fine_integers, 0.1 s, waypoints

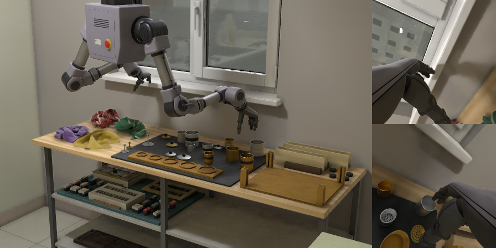R 504 -367 161, -1 1 -100, 100 0 -1, 86, tips 15 -4 125, 25 97 126, 5 98 125, -11 40 66, -27 38 60. L 380 337 285, 21 56 -80, -94 -10 -31, 96, tips 15 12 123, 26 -105 124, 5 -106 125, -16 -106 122, -40 -102 103. Base. Camera -1451 -2158 970, 63 72 -28, 76 -65 1
50371,-36724,16084,-22133,-22177,5,8630,1491,-415,12480,2506,9673,12553,500,9758,12525,-1131,4019,6627,-2705,3765,5957,37990,33712,28545,-19536,16022,2664,9600,1502,1199,12309,2592,-10542,12444,500,-10618,12530,-1612,-10633,12168,-3972,-10202,10319,0,0,0

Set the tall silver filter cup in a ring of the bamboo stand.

57242,-36819,12952,-22210,-22218,4,8463,1516,-309,12393,2543,9662,12555,500,9685,12528,-1121,4020,6617,-2686,3708,5936,38044,33715,28596,-19546,16033,2665,9600,1500,1197,12309,2592,-10542,12444,500,-10618,12530,-1612,-10633,12168,-3972,-10201,10319,31,-37,1
